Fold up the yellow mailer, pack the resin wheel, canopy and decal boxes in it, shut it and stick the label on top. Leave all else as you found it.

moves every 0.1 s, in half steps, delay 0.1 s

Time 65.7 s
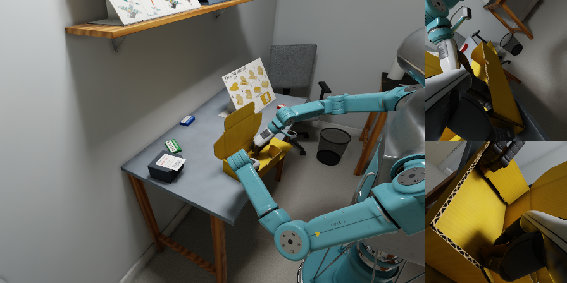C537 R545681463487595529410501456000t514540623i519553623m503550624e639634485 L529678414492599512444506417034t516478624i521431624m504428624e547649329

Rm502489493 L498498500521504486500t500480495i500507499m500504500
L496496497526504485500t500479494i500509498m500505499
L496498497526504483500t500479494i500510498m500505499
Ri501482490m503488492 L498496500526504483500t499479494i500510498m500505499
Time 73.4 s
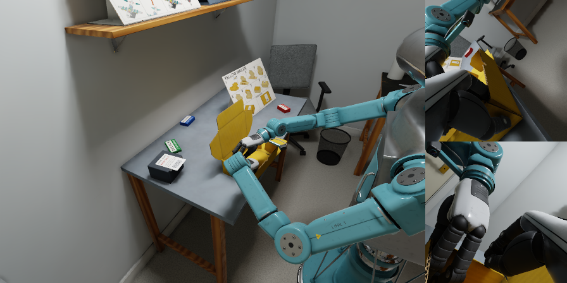C537 R517662425446580474428440465000t515543624i521551625m504549625e628643470 L528676413495598517444512418005t518463624i522445624m504443624e547649328

Rt502505497i502495498m500500499
Rt501500499i503498499m499501500
R493504503i501499499 Lt498483494i499510496m501507497
R484512511500498500500 Lt498486495i499508497m500506497
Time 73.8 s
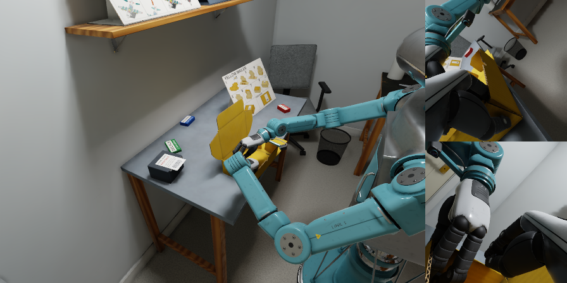C537 R518662425446580474428440465000t515543623i522551625m504549624e628643470 L528676413495598517444512418005t518463624i522445624m504443624e547649328

R479518514 Lt497488496m500505498
R481520513500498500500 L500502500t497490497i499507498m500504498
R488520508m501500500 Lt497491497i499506498
R495520505t501504499i500496499m501497500 L500504500t497491497i499505498
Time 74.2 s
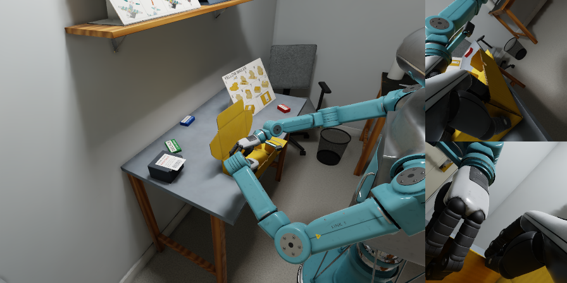C537 R514666427446580473429440464000t515542623i522552625m504549624e625641469 L528676413495598517444512418005t518464624i521445624m504443624e547649328

R497526504t500504499i499496499 Lt498492497m500503498
R498532502t500504499i499495499 Lt498490497
R500534502i499494498 Lt499489497i500506498
Rt500504499 Lt499488496m501504498
